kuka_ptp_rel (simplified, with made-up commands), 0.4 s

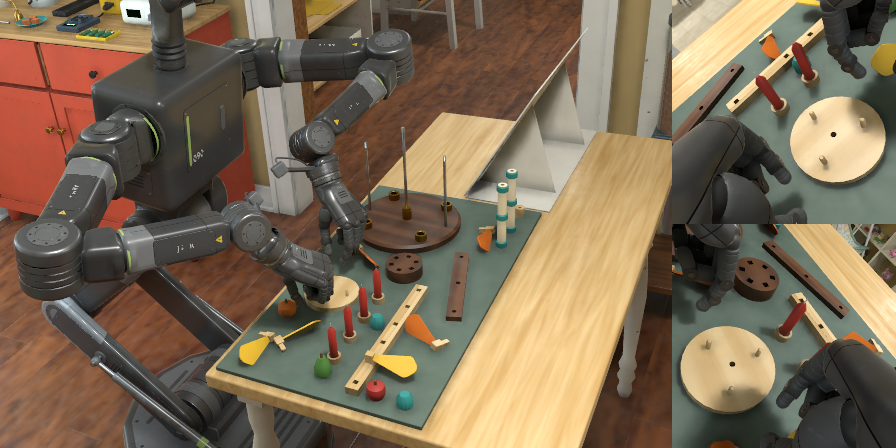R joints 93 69 -97 124 78 -48 27, 416 -195 57, -14 11 -98, 82 56 -6, 13, tips 15 27 125, 15 66 125, 6 43 74, -10 40 66, -22 39 60. L joints 100 21 -104 123 50 -68 98, 391 -44 52, -12 -14 -98, -95 30 7, 13, tips 15 -27 124, 15 -66 125, 6 -44 74, -10 -40 66, -21 -39 59. Torso joints 212. Base. Camera 1083 -1247 955, -42 74 -52, 89 45 -8

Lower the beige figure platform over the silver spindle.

R: PTP_REL {A1 -0.54, A2 -0.33, A3 -0.27, A4 -0.31, A5 -0.28, A6 0.04, A7 0.12}
L: PTP_REL {A1 0.07, A2 -0.06, A3 0.04, A4 -0.07, A5 0.13, A6 0.00, A7 -0.05}
L: GRIP(13.2)
